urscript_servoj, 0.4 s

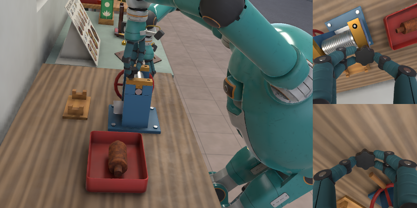R joints 114 84 -82 123 97 -80 -77, 445 -233 56, 1 1 -100, -78 62 0, 30, tips 0 -23 144, 12 24 146, -12 23 146. L joints 152 52 -103 92 -56 83 129, 503 58 211, 1 0 -100, 41 91 0, 30, tips 0 23 144, 12 -23 146, -12 -23 146. Torso joints 354. Base. Camera 580 1059 590, -15 -89 -44, -99 10 12
servoj([1.9889, 1.4625, -1.4296, 2.1419, 1.6991, -1.4030, -1.3514]) # right
rq_move(195) # right
set_thumb([0.000, -0.023, 0.144]) # right
set_index([0.012, 0.024, 0.146]) # right
set_middle([-0.012, 0.023, 0.146]) # right
servoj([2.6567, 0.9117, -1.7982, 1.6038, -0.9727, 1.4427, 2.2583]) # left
rq_move(195) # left
set_thumb([0.000, 0.023, 0.144]) # left
set_index([0.012, -0.023, 0.146]) # left
set_middle([-0.012, -0.023, 0.146]) # left
set_torso([0.354])
set_base([0.000, 0.000, 0.0000])

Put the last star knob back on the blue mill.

servoj([2.1800, 1.4457, -1.3053, 2.0837, 1.9161, -1.6179, -1.7431]) # right
rq_move(225) # right
set_thumb([0.000, 0.007, 0.130]) # right
set_index([0.012, -0.001, 0.137]) # right
set_middle([-0.012, -0.002, 0.137]) # right
servoj([2.5593, 0.9225, -1.6528, 1.5985, -1.0547, 1.5237, 1.3362]) # left
rq_move(225) # left
set_thumb([0.000, -0.007, 0.131]) # left
set_index([0.012, 0.001, 0.137]) # left
set_middle([-0.012, 0.002, 0.137]) # left
set_torso([0.353])
set_base([0.000, 0.000, -0.0001])
